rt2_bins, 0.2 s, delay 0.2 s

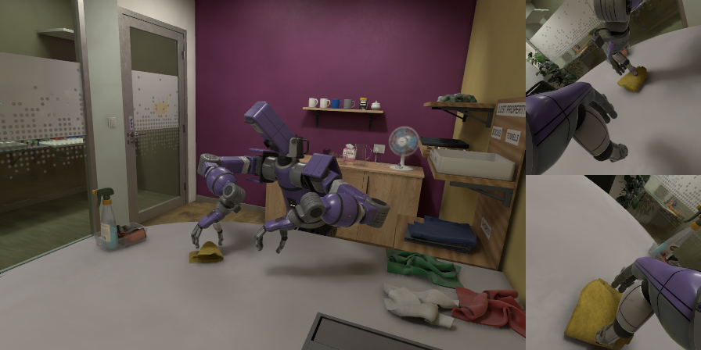R 585 -4 63, -2 1 -100, 83 -56 -2, 74, tips 14 2 125, 21 91 126, 4 91 126, -13 92 122. L 517 253 114, 10 -15 -98, -54 83 -18, 47, tips 15 -16 125, 21 -78 126, 4 -78 126, -12 -79 121. Base. Camera 1330 910 617, -74 -64 -22, -66 75 4

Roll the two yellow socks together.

0 125 130 124 115 109 127 58 128 128 128 128 128 128 128 128 128 128 128 128 128 128 128 128 128 128 132 128 128 128 128 128 128 128 128 128 128 128 128 128 128 128
